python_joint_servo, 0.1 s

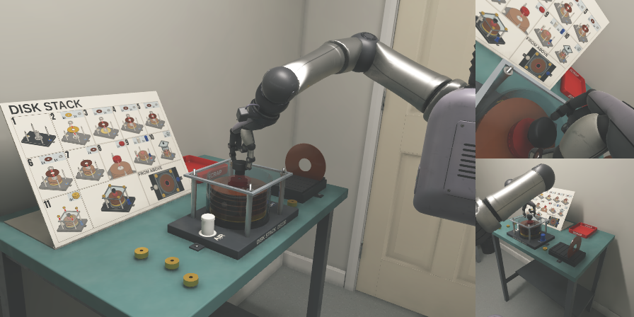R joints 117 17 71 106 78 85 -69, 482 39 151, 0 0 -100, 92 -39 0, 29, tips 12 11 104, 12 68 106, 5 37 62, -8 34 55. Torso joints 766. Base. Camera 48 738 388, 52 -81 -27, -84 -55 5
arm.servo_j([2.049, 0.291, 1.243, 1.848, 1.353, 1.489, -1.206])
arm.gripper.move(0.029)
arm.move_thumb(0.012, 0.011, 0.104)
arm.move_index(0.012, 0.068, 0.106)
arm.move_middle(0.005, 0.037, 0.062)
arm.move_ring(-0.008, 0.034, 0.055)
torso.move(0.766)
base.move(0.000, 0.000, 0.000)

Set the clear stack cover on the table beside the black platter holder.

arm.servo_j([2.042, 0.288, 1.239, 1.849, 1.346, 1.486, -1.200])
